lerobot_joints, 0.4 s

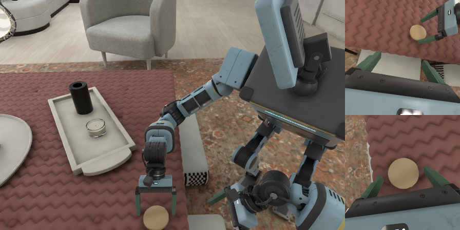R joints 82 40 -34 101 57 -71 -8, 676 -225 33, 44 38 -81, 66 -75 0, 110. L joints 122 24 -81 109 53 -64 37, 615 -37 123, 43 -48 -76, -76 -65 -1, 110. Torso joints 25. Camera 954 91 781, -60 -52 -61, -65 76 0
{"right_j1.pos": 82.4, "right_j2.pos": 40.3, "right_j3.pos": -34.0, "right_j4.pos": 100.7, "right_j5.pos": 56.8, "right_j6.pos": -71.4, "right_j7.pos": -7.5, "right_grip.pos": 100, "left_j1.pos": 121.5, "left_j2.pos": 24.5, "left_j3.pos": -80.7, "left_j4.pos": 108.9, "left_j5.pos": 53.2, "left_j6.pos": -64.1, "left_j7.pos": 37.2, "left_grip.pos": 100, "t1.pos": 25.4}

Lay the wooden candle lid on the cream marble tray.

{"right_j1.pos": 82.5, "right_j2.pos": 38.5, "right_j3.pos": -35.0, "right_j4.pos": 98.1, "right_j5.pos": 55.4, "right_j6.pos": -69.9, "right_j7.pos": -8.4, "right_grip.pos": 100, "left_j1.pos": 121.5, "left_j2.pos": 24.5, "left_j3.pos": -80.7, "left_j4.pos": 108.9, "left_j5.pos": 53.2, "left_j6.pos": -64.0, "left_j7.pos": 37.2, "left_grip.pos": 100, "t1.pos": 25.4}
